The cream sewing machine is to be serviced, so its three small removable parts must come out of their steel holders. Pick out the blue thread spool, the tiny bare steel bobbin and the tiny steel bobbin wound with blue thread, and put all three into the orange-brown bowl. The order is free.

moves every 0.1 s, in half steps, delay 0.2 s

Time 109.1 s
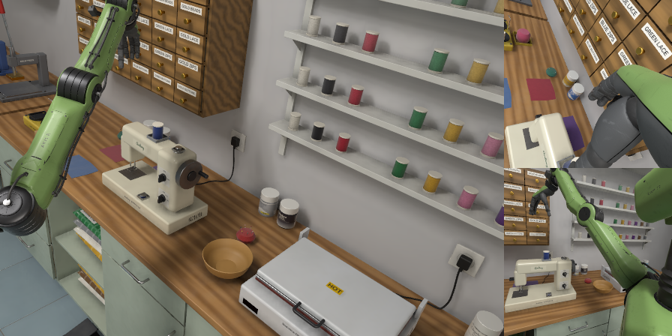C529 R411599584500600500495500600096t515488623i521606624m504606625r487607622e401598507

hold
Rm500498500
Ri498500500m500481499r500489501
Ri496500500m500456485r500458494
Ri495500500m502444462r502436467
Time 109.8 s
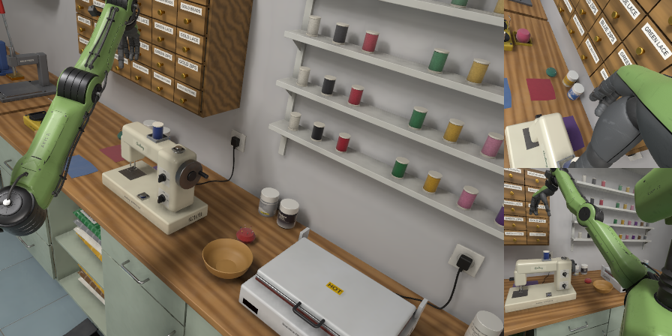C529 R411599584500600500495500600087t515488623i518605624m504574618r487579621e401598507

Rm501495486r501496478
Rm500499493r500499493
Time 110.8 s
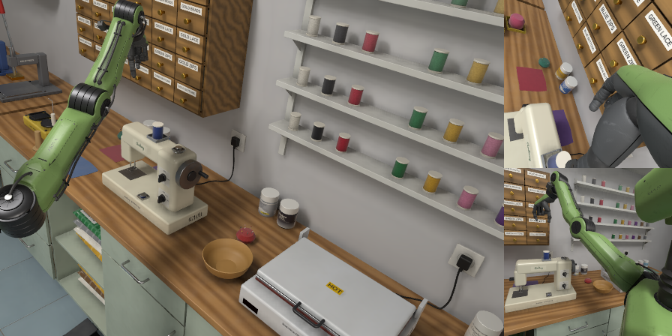C529 R421609588511599501493499600044t515506622i515584619m506544574r490540567e404611516

R560588497509500466500t501513493i501490498
R557590486507500467500i500495500
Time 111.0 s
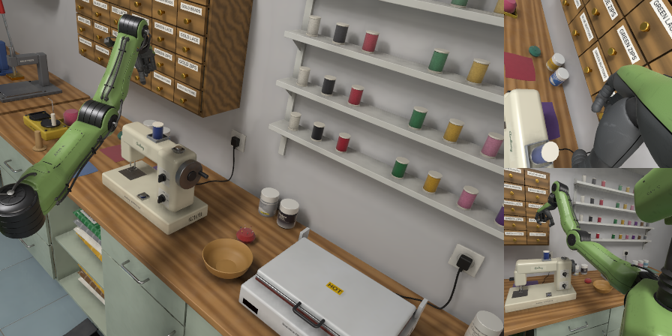C529 R428618589522597505492497600032t516514611i516577608m506544574r490540567e407625522

R553592474505502465500t500504500i500495500
R551592464503502465500i500498500
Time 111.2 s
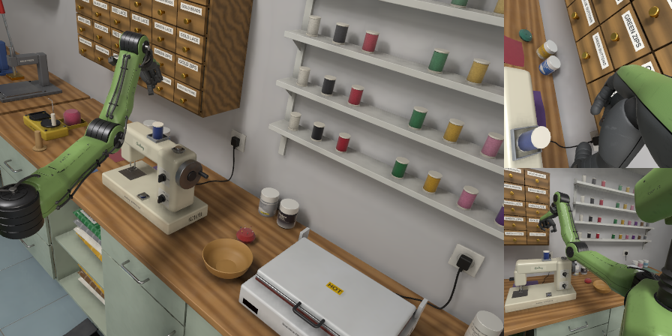C529 R435627589534594508491494599022t516521607i517571608m506544574r490540567e411640525

R548588457499502466500t500499500
R544582455497502468500t500501500
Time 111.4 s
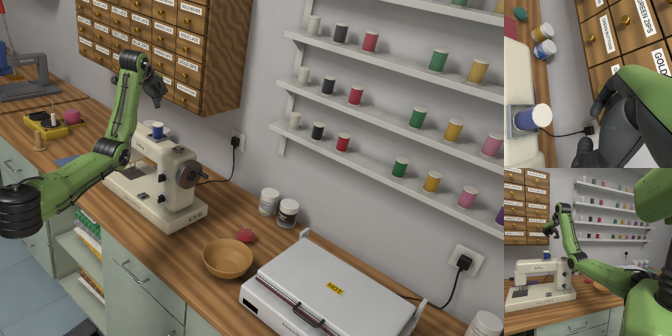C529 R441637586546588510491494599018t516524607i517569608m506544574r490540567e415654524

R543576459496502470500t500501499i500498499r500500499
R538562470495502477500t501504498i501495498m500500498r500500497
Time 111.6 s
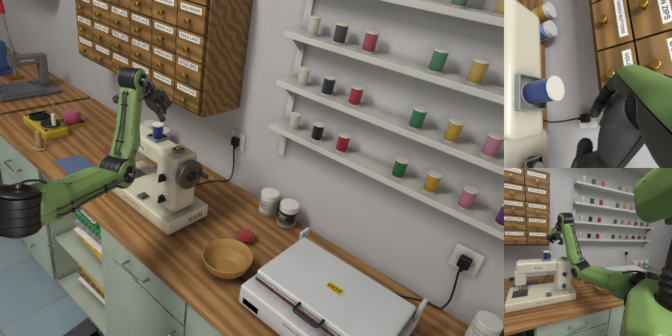C529 R446646581557581509491495599018t516523607i517568608m506544574r490540567e420667521

R532542481495502482500t500501499i500498499m501500500r500500499
R519524491497502490500t501501501i500501501m500500501r500500501
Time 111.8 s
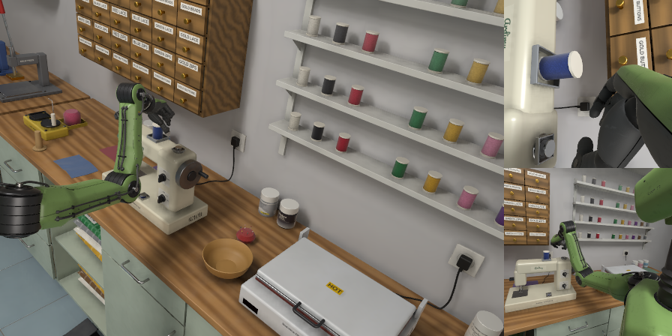C529 R451654577566575507492498600017t516524606i517568607m506544574r490540566e424677516

R506508497499500496500t500500501m500500501
R500500498
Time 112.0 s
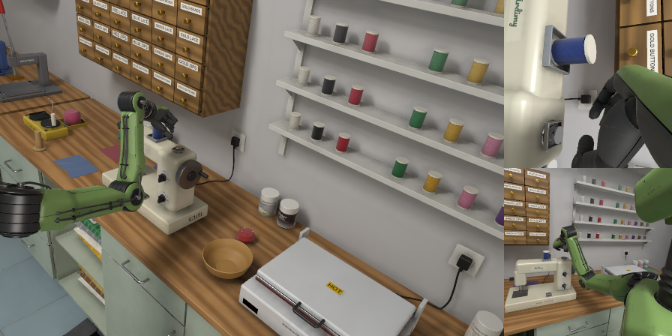C529 R455658575570571506492500600014t517526605i518565607m506543573r490540565e427682512

hold
R500500500
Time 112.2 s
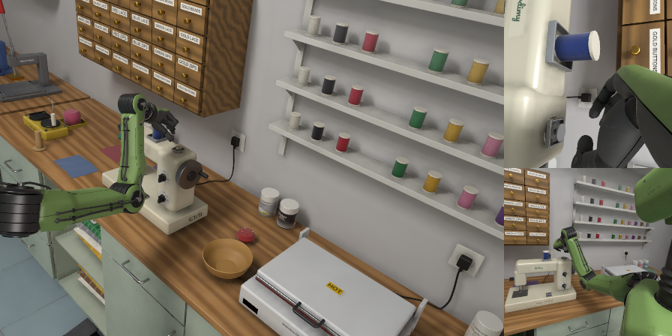C529 R455658575571570506492500600015t517526606i517567608m506543574r490540566e428683511

R506508501500502500500
R513520504500504500500
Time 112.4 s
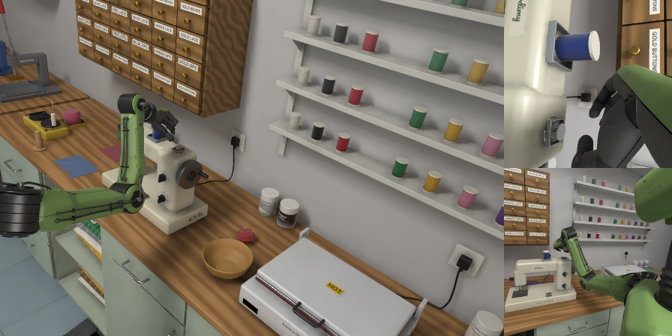C529 R455658575571570506492500600015t517526606i517567608m506544574r490540566e428683511

R519530505500506500500
R519532505500506500500
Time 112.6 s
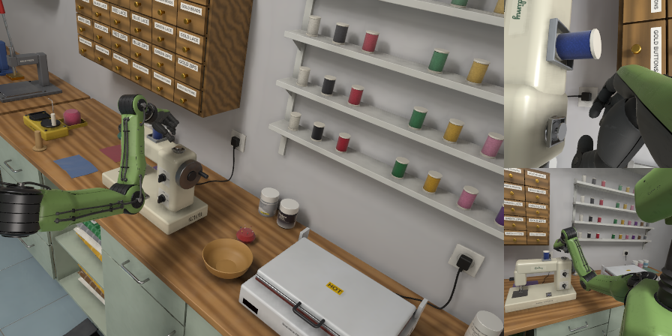C529 R456659575571570505493500600015t517526606i517568608m506544574r490540566e428684511

R515530504500506500500
R510524501
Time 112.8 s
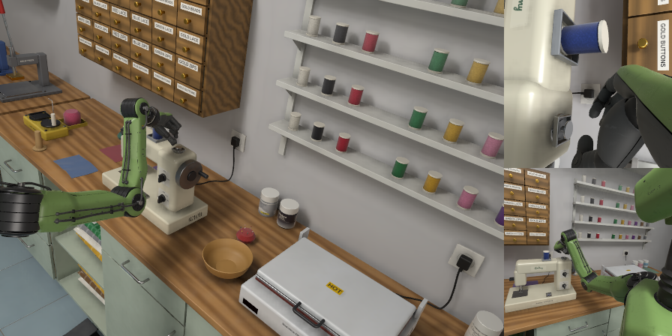C529 R458663575571570503495500600015t517526606i517568608m506544574r490540566e429685510

R506516501500502500500
R502512502
